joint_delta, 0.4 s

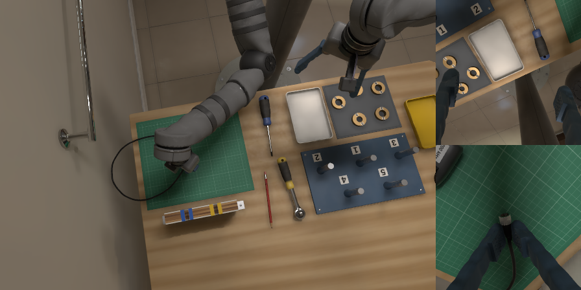R joints 50 -19 48 87 81 138 -63, 574 -359 41, 4 1 -100, 58 82 3, 9. L joints 117 19 -98 107 -96 100 -153, 416 2 299, 0 0 -100, -46 -89 0, 124. Camera 726 -259 953, -23 0 -97, 2 100 0

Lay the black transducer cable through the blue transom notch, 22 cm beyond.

R534501516600376634688491
